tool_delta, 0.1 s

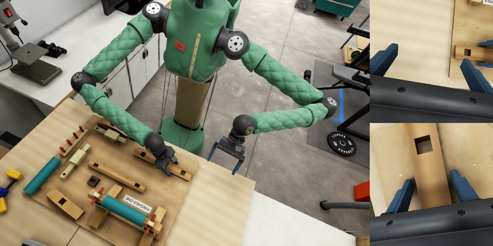R 33 991 386, 43 88 -20, -42 0 -91, 65. L 244 829 345, -29 82 -50, -87 0 50, 110. Base. Camera 1018, 8 83 56, 100 -10 0

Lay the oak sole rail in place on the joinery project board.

R499500493500500500501 L500499501500500500500 B500500500
